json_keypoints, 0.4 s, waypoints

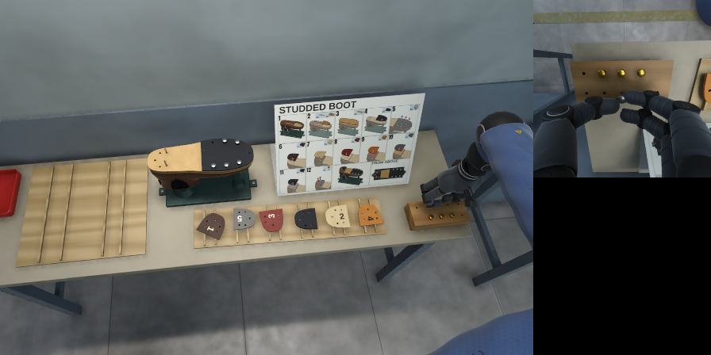R 606 -902 846, 0 0 -100, 8 100 0, 3, tips 0 -15 159, 15 13 160, -15 8 159. Base. Camera 197 -319 1898, 45 -7 -89, -12 -99 2
{"arm": {"points": [605.8, -901.5, 965.8, 604.8, -913.4, 845.9, 606.7, -890.4, 845.8], "thumb": [0.0, -15.3, 158.5], "index": [15.2, 12.6, 160.3], "middle": [-15.2, 8.0, 158.8]}, "base": [0.0, 0.0, 0.000]}

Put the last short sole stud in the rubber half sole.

{"arm": {"points": [645.9, -761.7, 1012.6, 646.7, -772.3, 892.6, 646.1, -752.3, 892.5], "thumb": [0.0, -13.3, 157.2], "index": [15.2, 8.8, 158.8], "middle": [-15.2, 8.4, 158.8]}}
